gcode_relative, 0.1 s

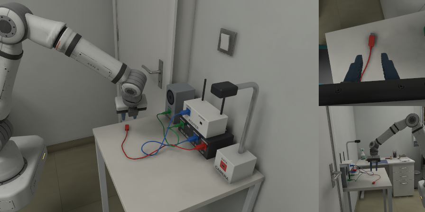R 537 63 101, -5 50 -87, 99 11 1, 35. Camera 476 -758 605, 19 85 -48, 98 -19 4

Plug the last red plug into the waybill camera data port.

G91 G1 X-1.5 Y6.2 Z-9.4 A0.0 B0.0 C-1.5 S34.7
